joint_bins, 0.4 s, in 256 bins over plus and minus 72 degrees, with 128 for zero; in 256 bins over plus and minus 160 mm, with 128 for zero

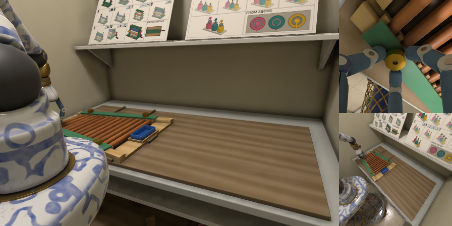R joints -70 45 -27 97 26 44 106, 376 381 857, 1 0 -100, 25 -97 0, 29, tips 0 -22 147, 20 11 147, -19 11 147. Torso joints 539. Base. Camera -131 -392 1147, 84 43 -32, 44 -90 -5

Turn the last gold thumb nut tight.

144 125 150 127 105 125 53 52 128 128 128 128 128 128 128 128 128 128 128 128 128
